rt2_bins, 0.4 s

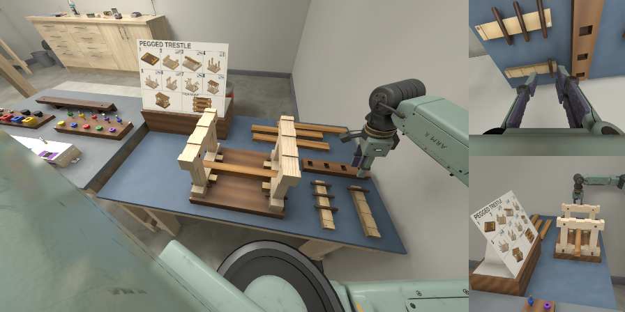R 714 -156 154, 4 -24 -97, 98 19 -1, 34. Base. Head 31 49. Camera 222 41 574, 56 34 -75, 52 -85 0

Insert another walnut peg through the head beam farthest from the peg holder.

0 137 110 76 119 126 155 183 128 128 128 128 128
